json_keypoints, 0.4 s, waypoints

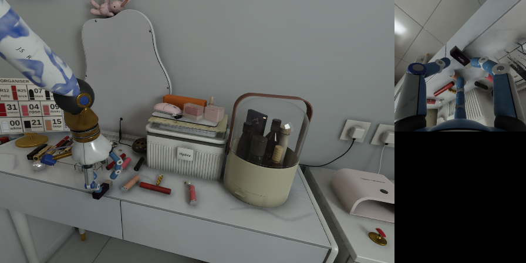R 500 -84 53, 16 12 -98, 57 80 19, 44, tips 0 -30 146, 26 16 147, -26 15 147. Base. Camera 370 -594 419, 63 67 -39, 75 -65 9
{"arm": {"points": [480.8, -97.9, 171.0, 481.8, -109.6, 47.3, 518.3, -57.9, 59.5], "thumb": [0.0, -30.1, 146.4], "index": [26.1, 15.6, 146.6], "middle": [-26.0, 15.2, 146.7]}, "base": [0.0, 0.0, 0.000]}

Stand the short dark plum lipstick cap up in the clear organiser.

{"arm": {"points": [426.9, -134.0, 156.3, 464.8, -99.6, 44.7, 502.7, -81.4, 75.3], "thumb": [0.0, -25.3, 145.9], "index": [20.9, 11.8, 145.5], "middle": [-21.4, 12.2, 145.2]}, "base": [0.0, 0.2, 0.000]}
